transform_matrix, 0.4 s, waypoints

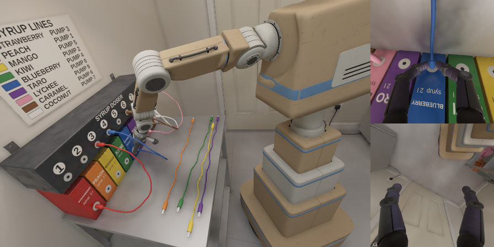R 271 -345 285, 0 0 -100, 0 100 0, 126, tips 0 -74 146, 0 74 147. L 233 770 60, 38 42 -82, -86 49 -14, 14, tips 0 15 145, 0 -15 146. Base. Camera -477 569 609, 82 -8 -57, -25 -94 -22
right matrix: -1.000 0.001 -0.001 0.271 0.001 1.000 -0.001 -0.345 0.001 -0.001 -1.000 0.285; gripper: 0.126; thumb: 0.000 -0.074 0.146; index: 0.000 0.074 0.147
left matrix: -0.343 -0.860 0.376 0.233 -0.762 0.490 0.423 0.770 -0.548 -0.142 -0.824 0.060; gripper: 0.014; thumb: 0.000 0.015 0.145; index: 0.000 -0.015 0.146
base: 0.000 0.000 0.000

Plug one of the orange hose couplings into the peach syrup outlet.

right matrix: -1.000 0.001 -0.001 0.271 0.001 1.000 0.000 -0.345 0.001 0.000 -1.000 0.285
left matrix: -0.289 -0.889 0.355 0.204 -0.820 0.421 0.387 0.722 -0.493 -0.179 -0.851 0.080; gripper: 0.042; thumb: 0.000 0.029 0.146; index: 0.000 -0.029 0.146
